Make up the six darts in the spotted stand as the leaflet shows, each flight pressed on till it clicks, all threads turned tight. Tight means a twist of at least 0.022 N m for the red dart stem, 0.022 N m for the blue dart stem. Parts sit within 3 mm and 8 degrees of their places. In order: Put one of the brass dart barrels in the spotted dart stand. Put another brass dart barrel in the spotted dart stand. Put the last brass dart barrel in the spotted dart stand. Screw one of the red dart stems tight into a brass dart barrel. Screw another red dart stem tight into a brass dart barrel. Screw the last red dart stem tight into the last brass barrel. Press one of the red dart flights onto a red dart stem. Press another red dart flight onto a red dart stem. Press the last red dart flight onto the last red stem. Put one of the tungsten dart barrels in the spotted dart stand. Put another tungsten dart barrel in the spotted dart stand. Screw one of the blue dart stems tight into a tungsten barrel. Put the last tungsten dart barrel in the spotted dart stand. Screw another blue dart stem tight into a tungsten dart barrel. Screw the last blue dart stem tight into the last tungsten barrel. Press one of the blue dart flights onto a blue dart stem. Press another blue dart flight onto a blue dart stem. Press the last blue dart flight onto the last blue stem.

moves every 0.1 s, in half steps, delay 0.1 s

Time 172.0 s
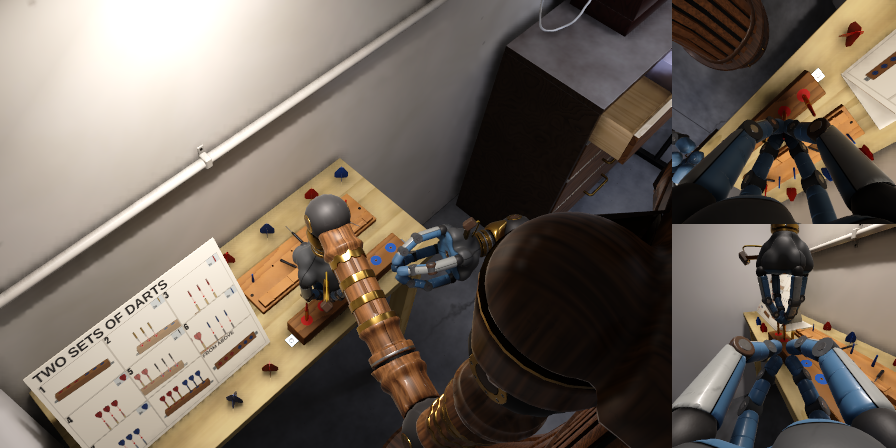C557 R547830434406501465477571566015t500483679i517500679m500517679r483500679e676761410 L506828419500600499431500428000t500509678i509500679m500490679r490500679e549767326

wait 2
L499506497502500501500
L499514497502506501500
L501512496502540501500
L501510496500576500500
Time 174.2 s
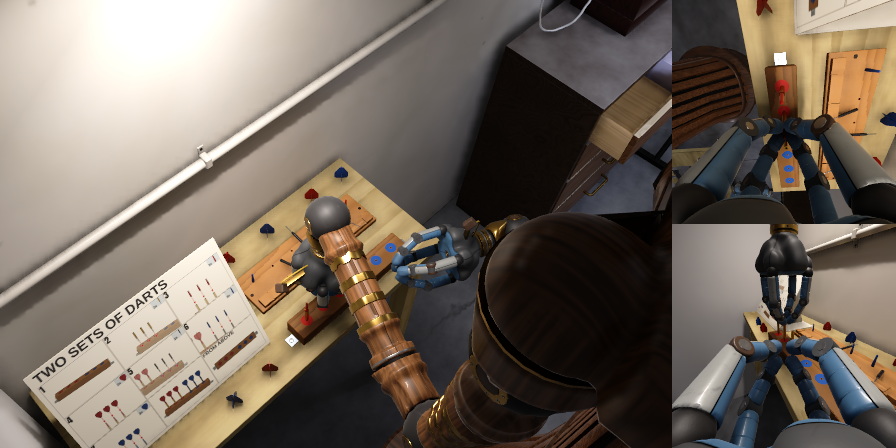C557 R547830434406501465477571567015t500483679i517500679m500517679r483500679e676761410 L506829419500600500400500508012t500516678i515498678m498484678r484502678e549767325

L499496497t500502501i503502501m502498501r498498501
L499484497r499499500
L497468501m501499500
L494454505502486501500t500501500
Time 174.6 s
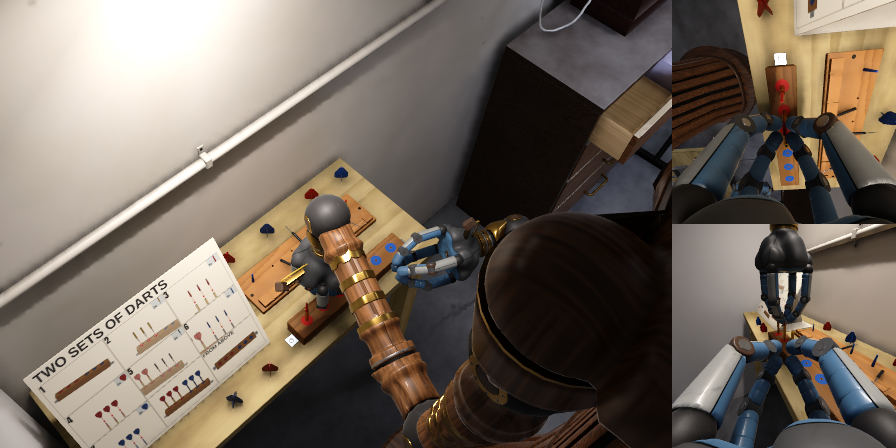C557 R547830434406501465477571567015t500483679i517500679m500517679r483500679e676761410 L505825420500600501400500508015t500517679i517500679m500483679r483500679e549767325

L492444512501466498500
L490444522501440498500
L486448534500418500500
L490458542501412498500
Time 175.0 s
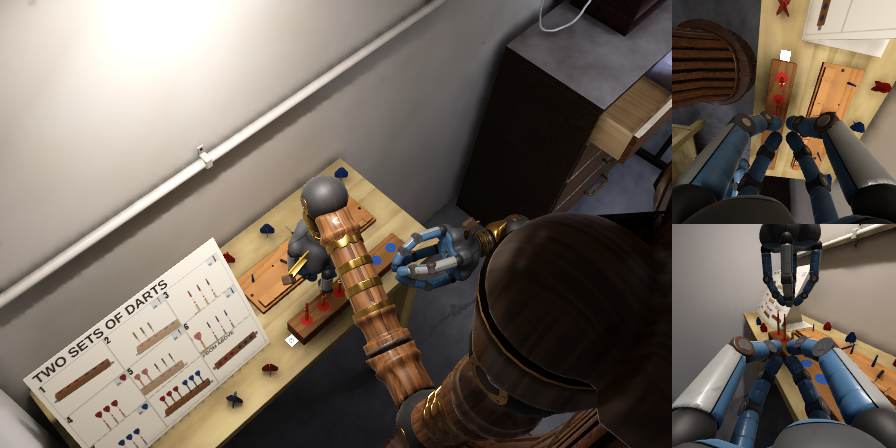C557 R547830434406501465477571567015t500483679i517500679m500517679r483500679e676761410 L503814425499600502406500466016t500518679i517500679m500483679r483500679e546766331

L497472549501412498500
L502482553501412498500
L507490556501414498500
L511496558501414498500e492486553
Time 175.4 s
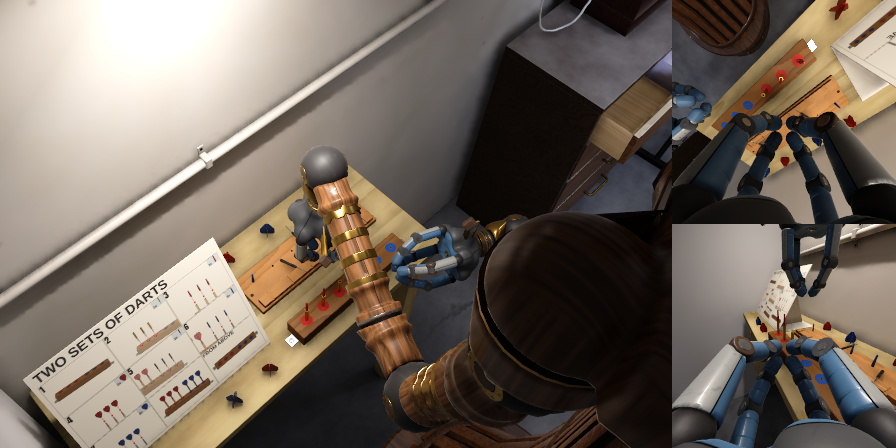C557 R547830434406501465477571567015t500483679i517500679m500517679r483500679e676761410 L503809437499600501448501415016t500518679i517500679m500483679r483500679e541763342

L511498561501412498500
L513498562504412498500
L511498561504414498500
L511498561504412498500
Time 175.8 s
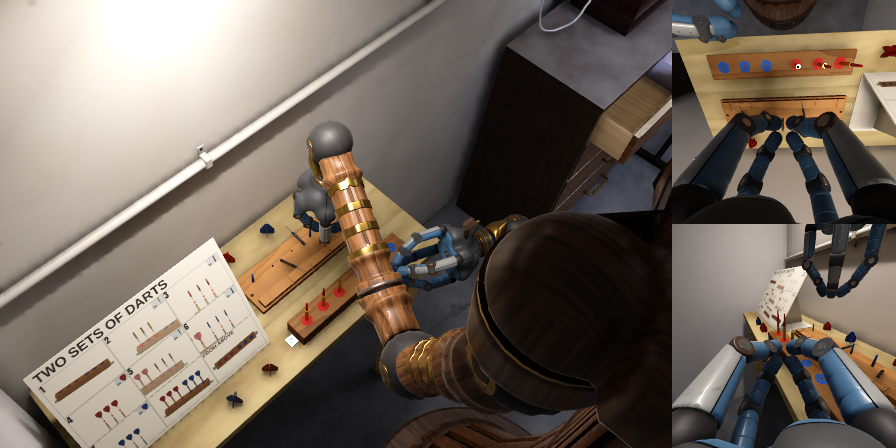C557 R547830434406501465477571566015t500483679i517500679m500517679r483500679e676761410 L506810451500600502512502401016t500518679i517500679m500483679r483500679e541759354

L511498561503410499500
L512504560503410499500
L513510558504410498500
L514516554504410498500
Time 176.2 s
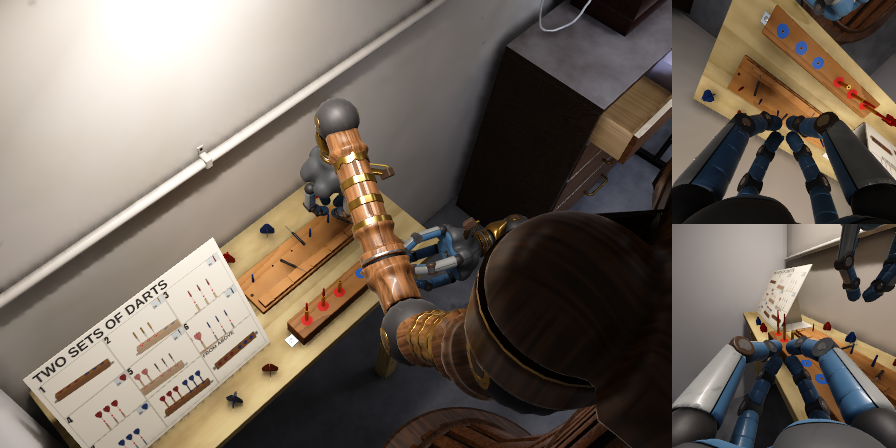C557 R547830434406501465477571566015t500483679i517500679m500517679r483500679e676761410 L509811467499600502578502438016t500518679i517500679m500483679r483500679e542754366

L516526550504408498500
L516534547504406498500
L518540544504406498500
L519546543504406498500
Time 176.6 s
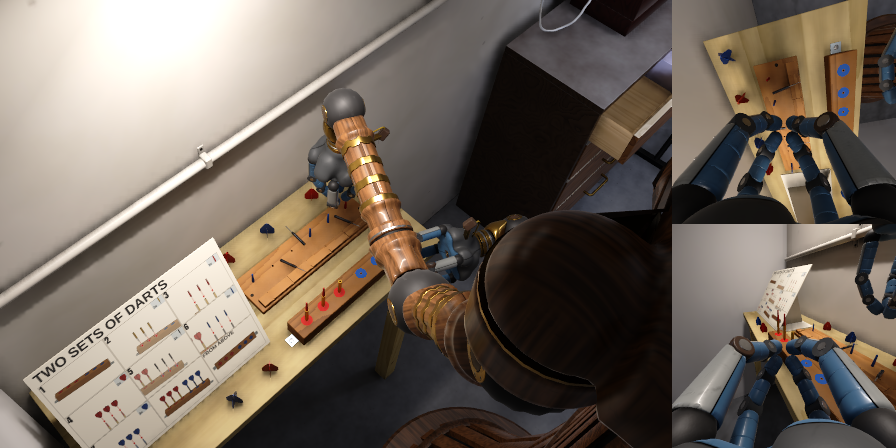C557 R547830434406501465477571567015t500483679i517500679m500517679r483500679e676761410 L513818477499600502600501496016t500518679i517500679m500483679r483500679e545749376

L519548540504406498500
L517548539504406498500
L517546536504416498500
L514540529506430499500
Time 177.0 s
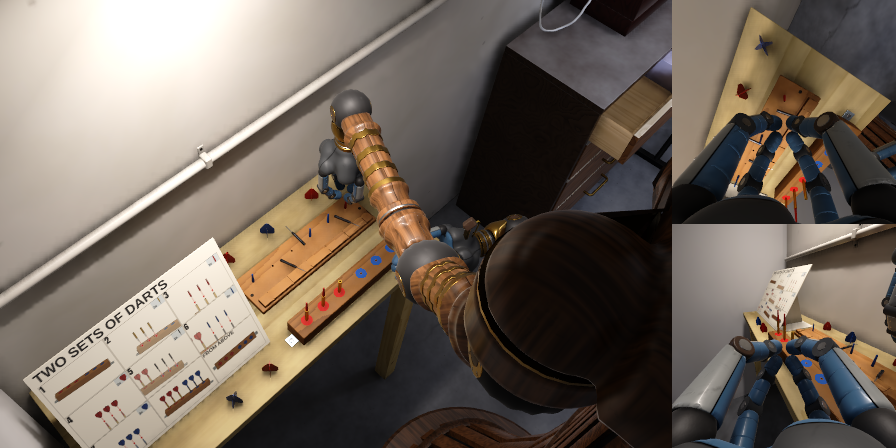C557 R547830434406501465477571567015t500483679i517500679m500517679r483500679e676761410 L517830486500600502579499561016t500518679i517500679m500483679r483500679e547741386

L509532518504454501500
L501526506
L498518496502496501500
hold
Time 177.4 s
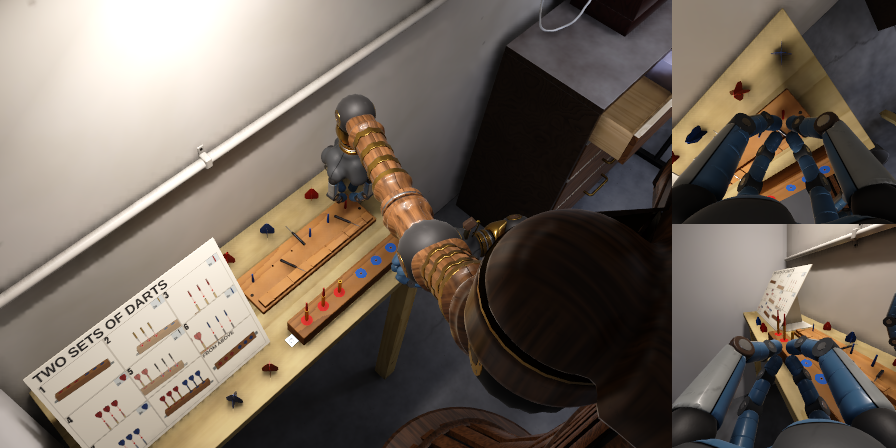C557 R547830434406501465477571566015t500483679i517500679m500517679r483500679e677761410 L518836489499600503565498576016t500518679i517500679m500483679r483500679e547738390

hold
hold
hold
L500508500
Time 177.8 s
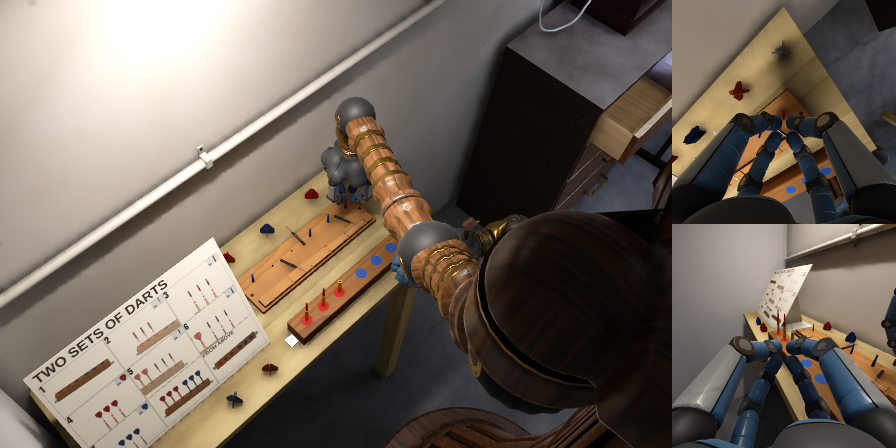C557 R547830434406501465477571567015t500483679i517500679m500517679r483500679e676761410 L518836489499600504565498576016t500518679i517500679m500483679r483500679e547739389

L499520502
L497528501
L498532499
L499524497
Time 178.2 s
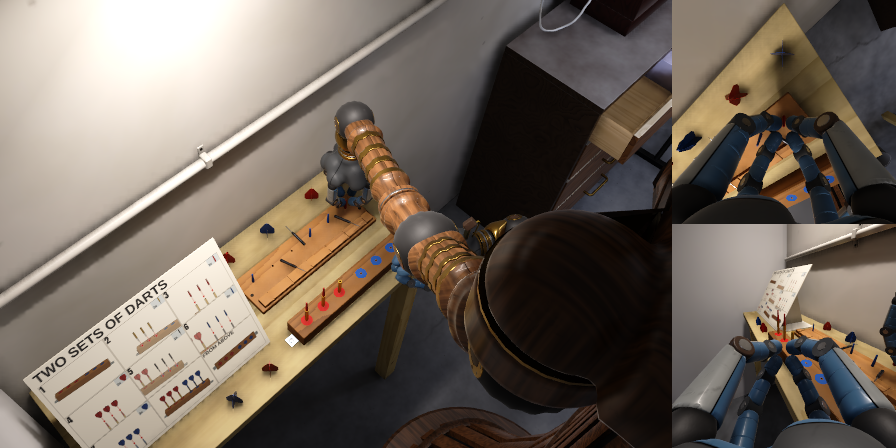C557 R547830434406501465477571566015t500483679i517500679m500517679r483500679e676761410 L518842490499600503565498576016t500518679i517500679m500483679r483500679e544734393

L501516496
hold
hold
L501498496
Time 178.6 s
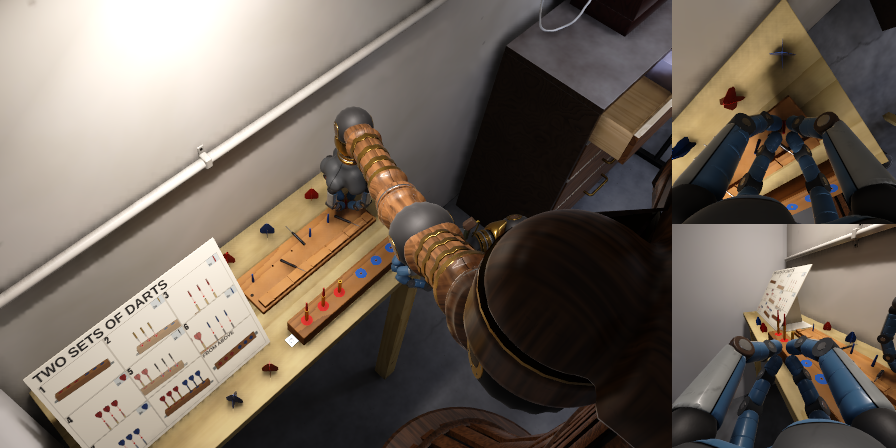C557 R547830434406501465477571567015t500483679i517500679m500517679r483500679e677761410 L518845490499600504565498576016t500518679i517500679m500483679r483500679e544733394

hold
Lt500497500i497500500m500503500r502500500
Lt500495500i495500500m500505500r504500500
Lt500495500i495500500m500505500r504500500
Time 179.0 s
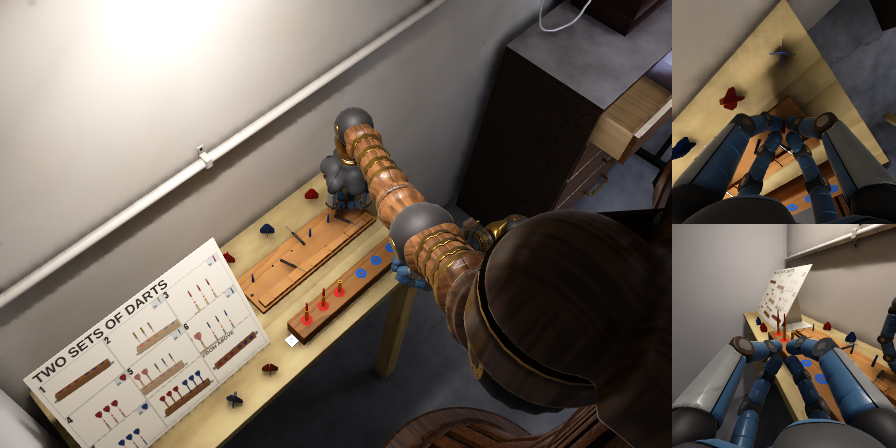C557 R547830434406501465477571566015t500483679i517500679m500517679r483500679e676761410 L518845490499600504565498576011t500515679i515500679m500485679r484500679e544733394

Lt500495500i494500500m500505500r505500500
Lt500495500i494500500m500505500r505500500
Lt500494500i493500499m500506500r505500500
Lt500494499m500507499r507500499
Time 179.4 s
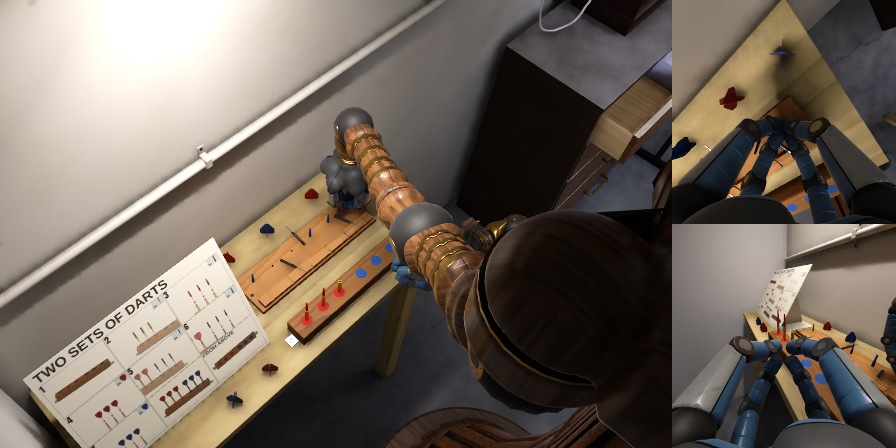C557 R547830434406501465477571566015t500483679i517500679m500517679r483500679e676761410 L518845490499600504565498576004t500511681i512500681m500488681r487500680e544733394

Lt500494497i492500496m500507496r506500497
Lt500490494i485500492m500513492r513500493
Lt500488493i482500490m500518489r516500490
Lt500488493i482500490m500519489r517500490
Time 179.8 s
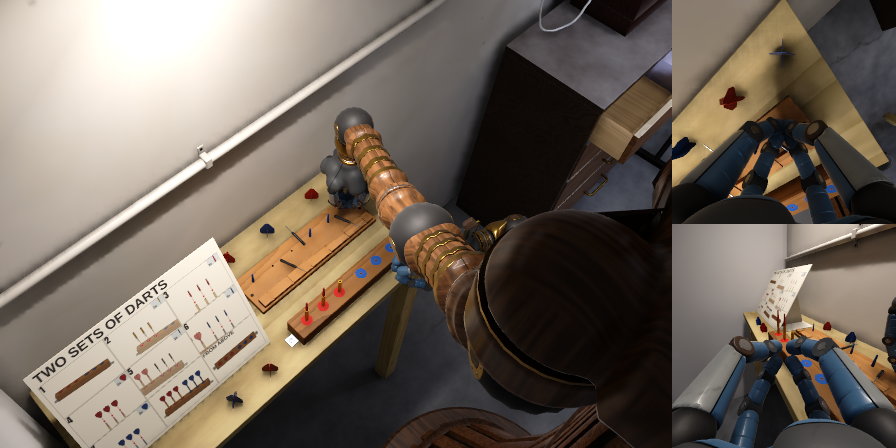C557 R547830434406501465477571566015t500483679i517500679m500517679r483500679e676761410 L518845490499600504565498576000t500508680i508500680m499490680r490500680e544733394

L501494496
L501484496m501518489
L500474493
L498468474500494500500
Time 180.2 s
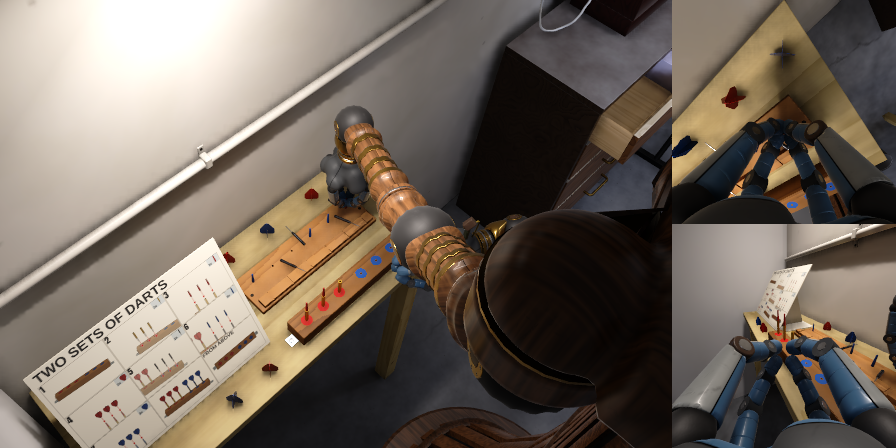C557 R547830434406501465477571566015t500483679i517500679m500517679r483500679e676761410 L518842490499600504565498576000t500508680i508500680m499490680r490500680e545736392

L499466453498486499500
L498468433499480497500
L497470417498476499500
L496474407497474498500
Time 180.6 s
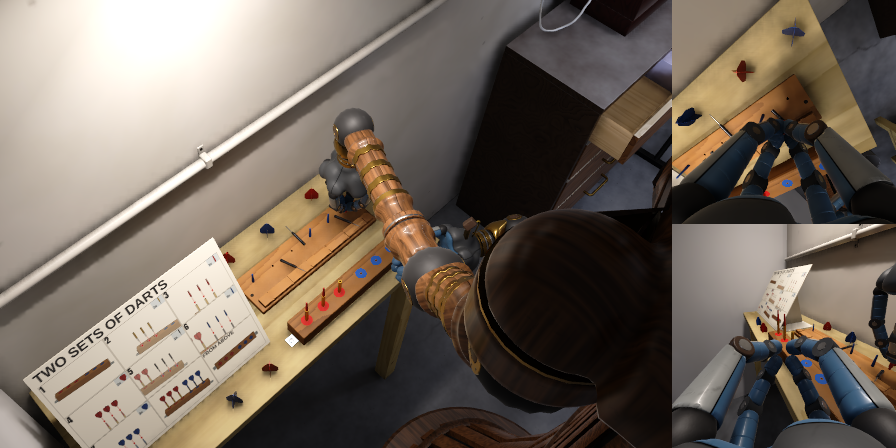C557 R547830434406501465476571566015t500483679i517500679m500517679r483500679e676761410 L517835477499600504554497584000t500508680i508500680m499490680r490500680e551749376

L495470399497470498500
L494468389497466498500
L495468385497464498500
L494468386494464498500
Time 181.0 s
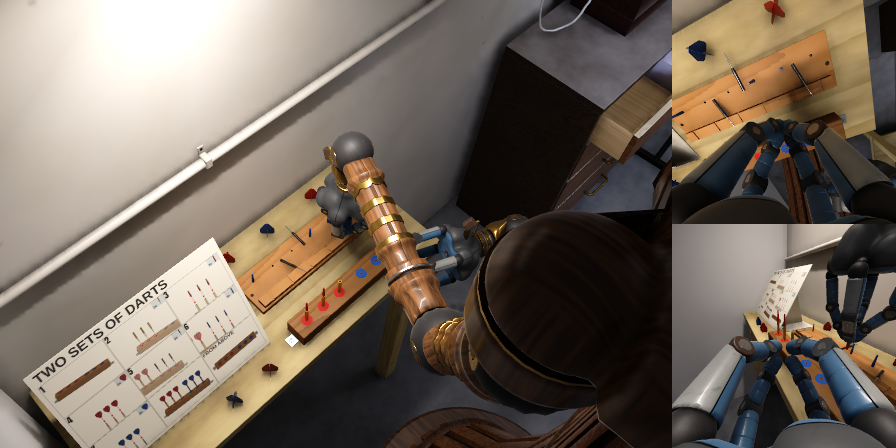C557 R547830434406501465476571566015t500483679i517500679m500517679r483500679e676761410 L516828454499600504532497595000t500508680i508500680m499490680r490500680e553760354

L493468391494466498500
L495470399497470498500
L496476412497474498500
L496484432495480497500
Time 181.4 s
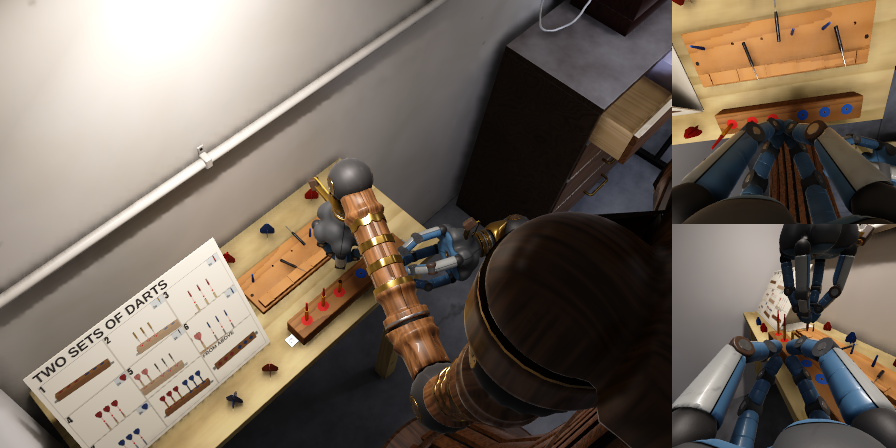C557 R547830434406501465476571566015t500483679i517500679m500517679r483500679e676761410 L514821433499600502510498599000t500508680i508500680m499490680r490500680e552766335

L499500460497488498500i483499489m500518489
L500512483
L501510496
L499504497
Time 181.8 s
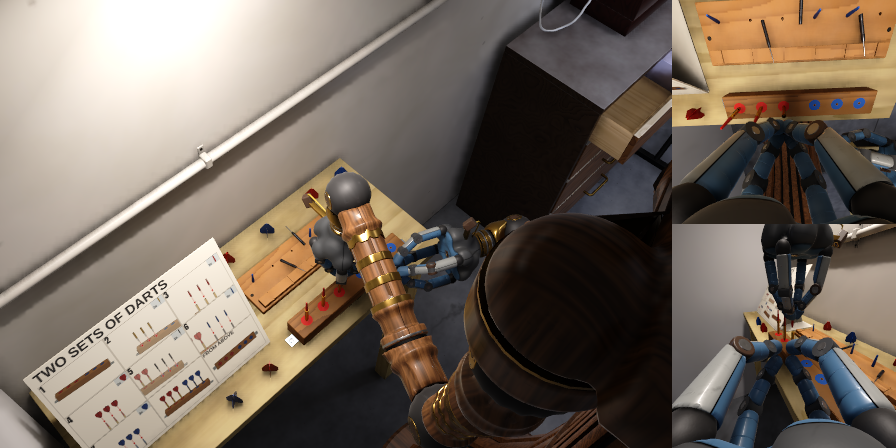C557 R547830434406501465477571566015t500483679i517500679m500517679r483500679e676761410 L514822428500600501505499600000t500508680i508500680m499490680r490500680e552766332

hold
hold
L497506498498500499500
L496512499
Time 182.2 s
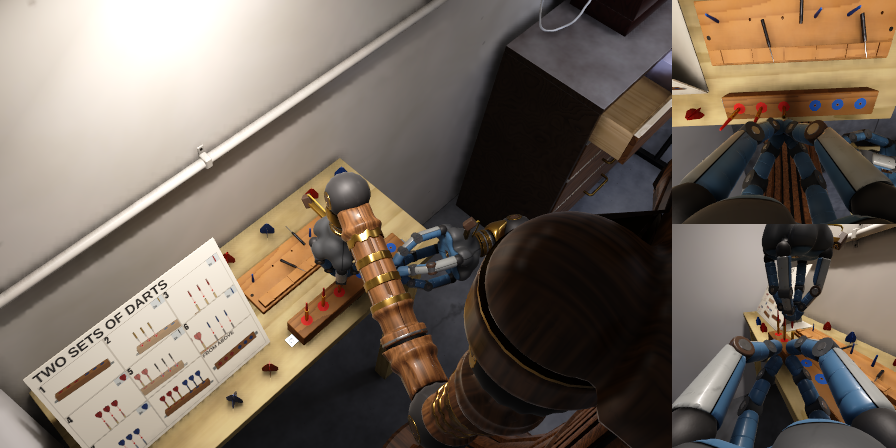C557 R547830434406501465477571567015t500483679i517500679m500517679r483500679e676761410 L514823428500600500505500600000t500508680i508500680m499490680r490500680e552766332

L496512499
L498506499
L499504497
L502504497
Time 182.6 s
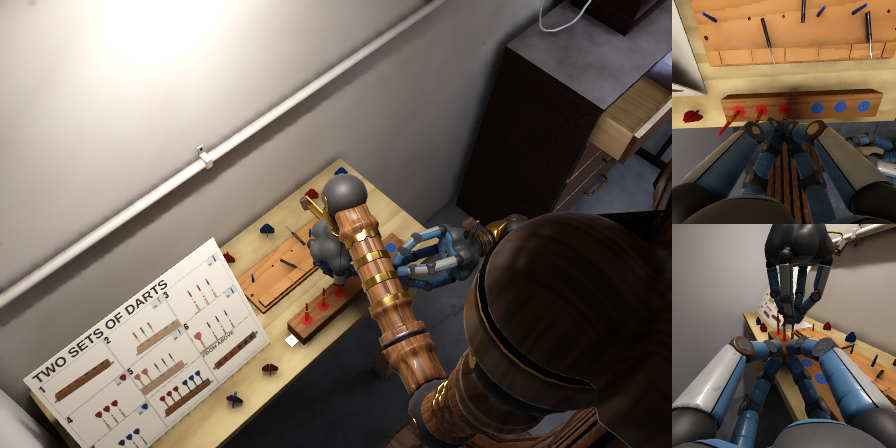C557 R547830434406501465477571566015t500483679i517500679m500517679r483500679e676761410 L513825428501600500505500600000t500508680i508500680m499490680r490500680e552766333

L503506495
L506504495
hold
Lt499489493i484499490m500518489
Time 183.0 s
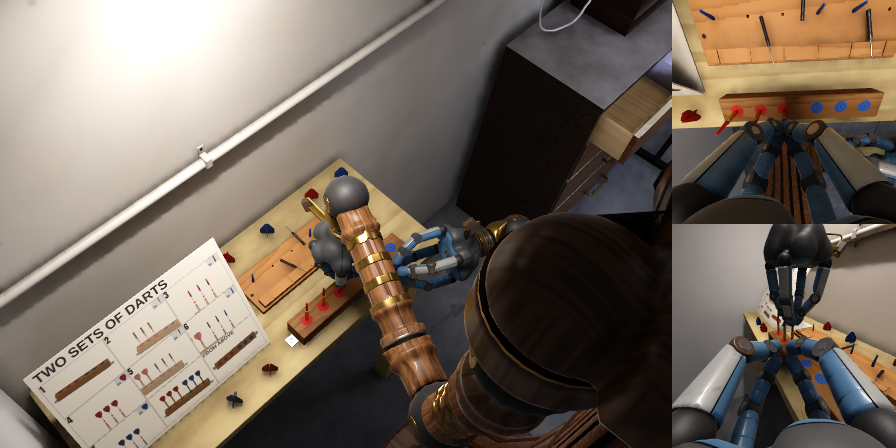C557 R547830434406501465477571567015t500483679i517500679m500517679r483500679e676761410 L514826428500600500505500600000t500508679i508500680m499490680r490500680e552766332

Lt499489493r517499489
Lt499489493
Lt499489494
L501504496t499489494r517500490
L501508496500506500500t499489494
L501508496500540500500t498489494
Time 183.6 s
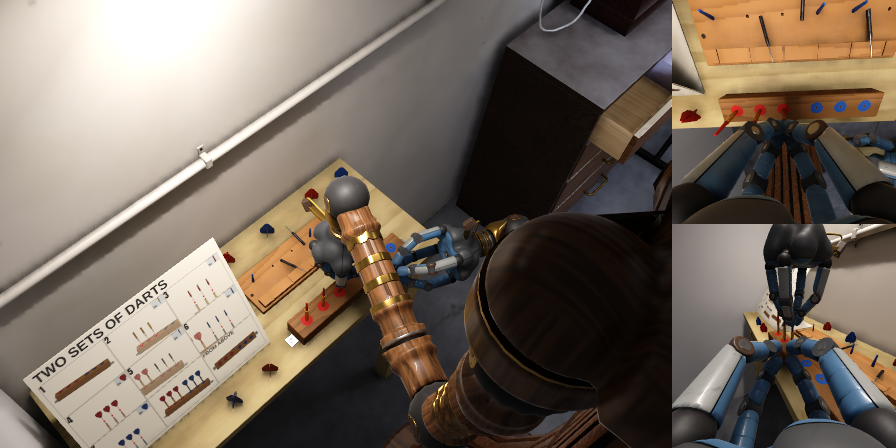C557 R547830434406501465477571567015t500483679i517500679m500517679r483500679e676761410 L514826428500600500507500600000t500508679i508499680m499490680r490500679e552766332

L499506494500576500500t498489494i484500491
L499508494500594500500t498489494
L499508494500598500500t498489494r517499490
L501506496500596500500t498489494
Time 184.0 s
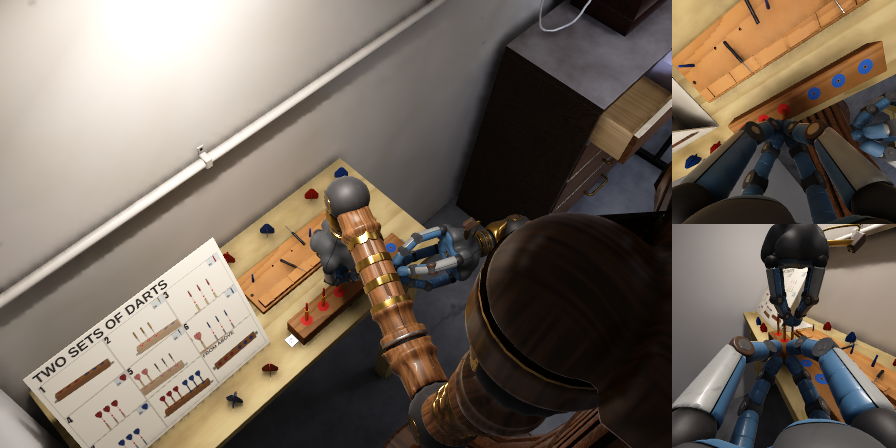C557 R547830434406501465477571567015t500483679i517500679m500517679r483500679e676761410 L514826428500600500566500576000t500509680i508499680m499491680r490500679e552766332

L499508494500596500500t498489494
L500508493500596500500t498489494
L500506493499596502500t498489494
L501508496499598502500t498489494
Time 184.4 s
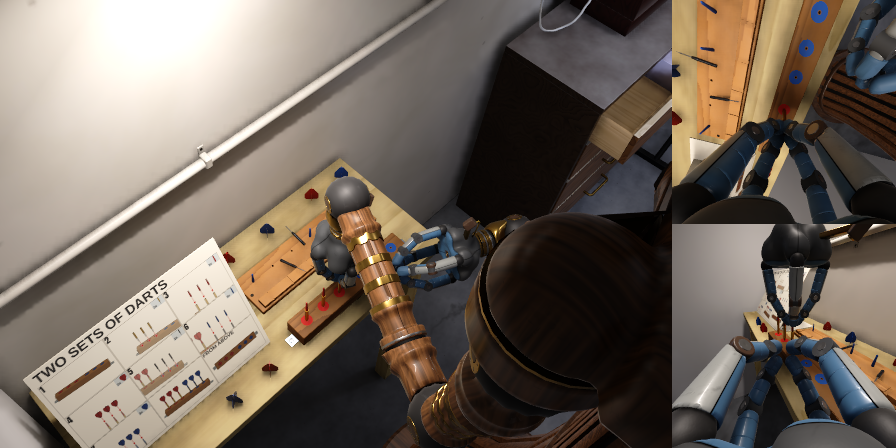C557 R547830434406501465477571567015t500483679i517500679m500517679r483500679e676761410 L514826428499600500599501513000t500508680i508499680m499490680r490500679e551766331

L501508496498598499500t498489494
L499508494498596499500t498489494
L499508494500596500500t498489494
L500508493500596500500t498489494
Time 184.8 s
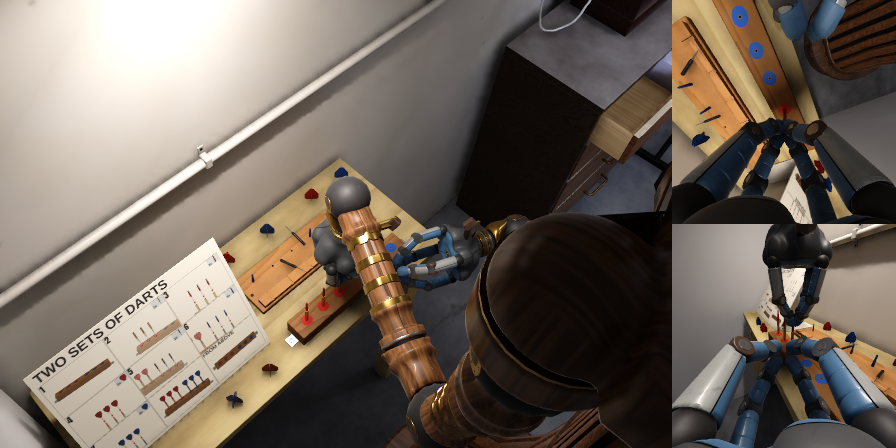C557 R547830434406501465477571567015t500483679i517500679m500517679r483500679e676761410 L514826428500600501582501443000t500508680i508499680m499490680r490500679e551766331

L500508493500596500500t498489494
L499508494500596500500t498489494
L501508496497596501500t498489493m501518489
L501508496497598501500t498489493
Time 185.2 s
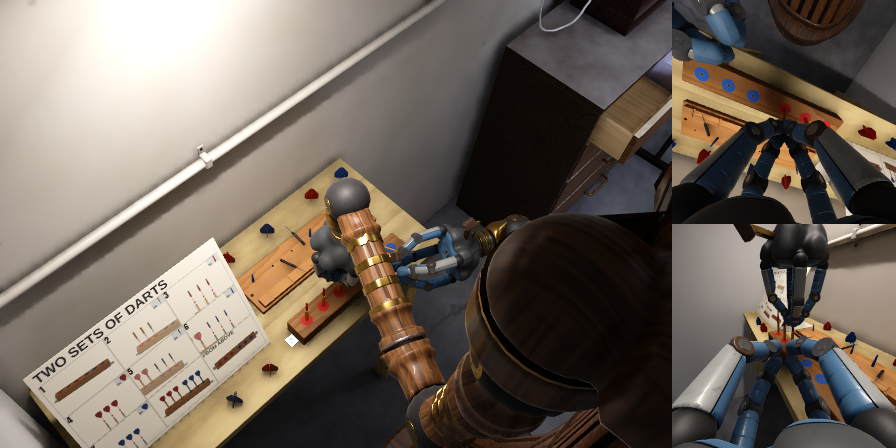C557 R547830434406501465477571567015t500483679i517500679m500517679r483500679e676761410 L514826428500600500524500403000t500508680i508499680m499490680r490500679e551766331

L499508494500598500500t498489494
L499506494500596500500t498489494
L499506494500596500500t498489494
L499508494500596500500t498489494
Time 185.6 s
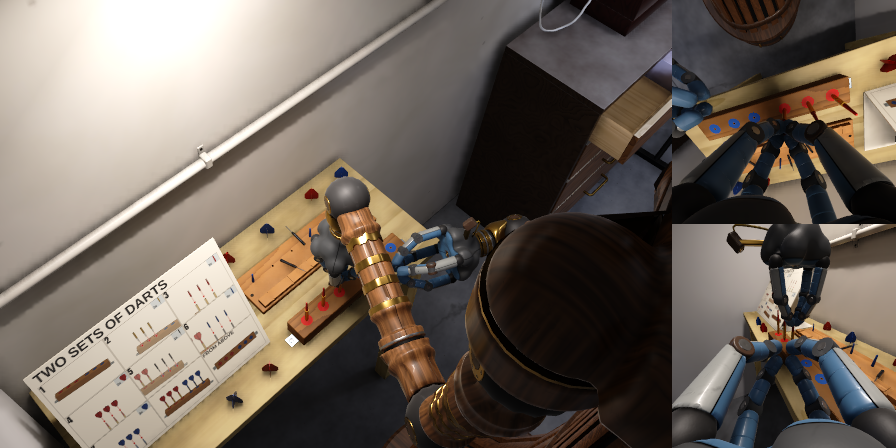C557 R547830434406501465477571567015t500483679i517500679m500517679r483500679e676761410 L514826428501600501444501417000t500508680i508499680m499490680r490500679e550766331

L499508494499596502500t498489494
L501508496499596502500t497489493i485500491
L501508496500596500500t497489493r517500490
L499506494500596500500t497489494
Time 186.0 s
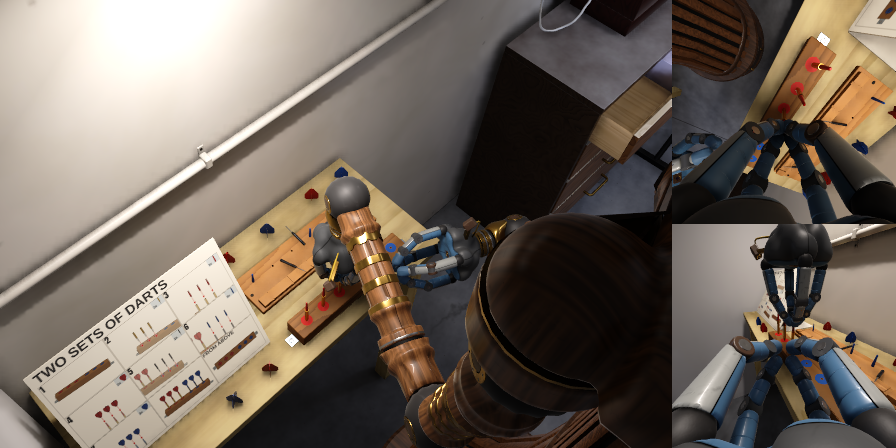C557 R547830434406501465477571567015t500483679i517500679m500517679r483500679e676761410 L514826428500600500406500466000t500508679i508499680m499490680r490500679e550766331

L500506493500598500500t497489494
L500508493499598502500t497489494e506500502
L501508496499596502500t497489493
L502508497500602500500t497489493
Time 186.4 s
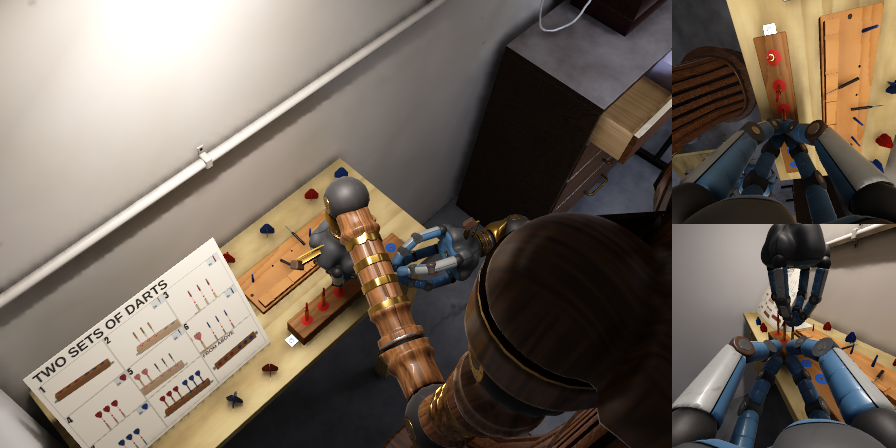C557 R547830434406501465477571567015t500483679i517500679m500517679r483500679e676761410 L514826428500600500411500546000t500508679i508499680m499491680r490500679e551766331

L499506494500598500500t497489493
L499506494500594500500t497489494
L499506494500564500500t497489494
L500506493500526500500t497489494
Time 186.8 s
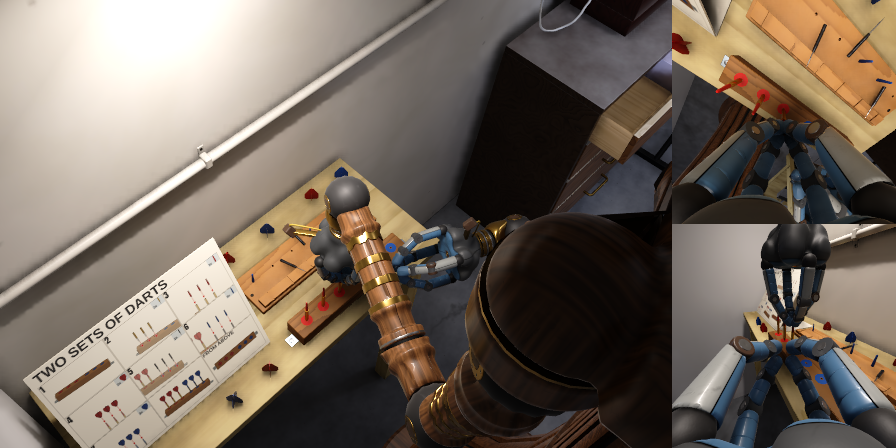C557 R547830434406501465477571566015t500483679i517500679m500517679r483500679e676761410 L514826428500600500448500585000t500509679i508500680m499491680r490500679e551766331

Lt497488493
Lt497488493
Lt497488493
L501502496t497488493
L501494496500498500500t497488493
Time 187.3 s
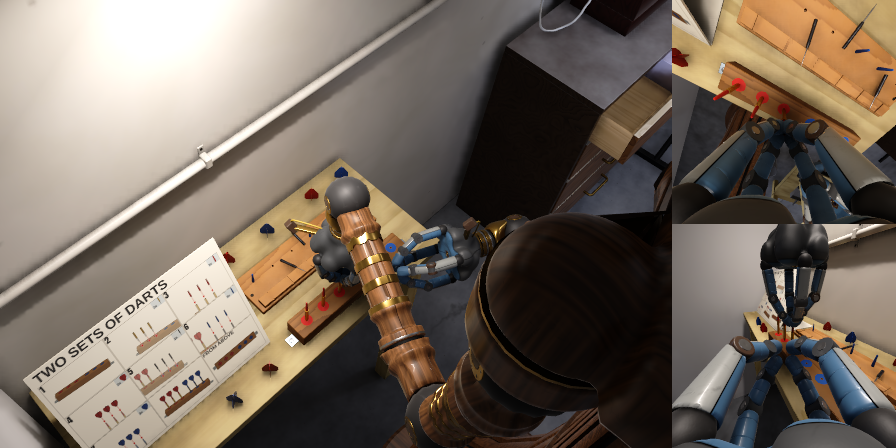C557 R547830434406501465477571567015t500483679i517500679m500517679r483500679e676761410 L514826428500600500450500586000t500509679i508500680m499491680r490500679e551766331

L498494496500468500500t497488493
L499496497500430500500t497488493
L501498496500410500500t497488494
L501498496500408500500t497488494
